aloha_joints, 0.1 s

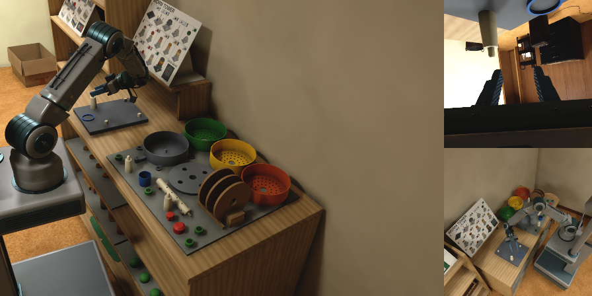R joints -27 49 15 90 49 74 47, 353 451 130, -73 50 -47, -58 -81 4, 44. Torso joints 447. Camera 21 -1099 942, 45 69 -57, 87 -48 11
[-0.468, 0.856, 0.255, 1.578, 0.859, 1.293, 0.824, 0.40, 0.447]

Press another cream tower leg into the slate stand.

[-0.453, 0.748, 0.202, 1.679, 0.720, 1.296, 0.775, 0.40, 0.446]
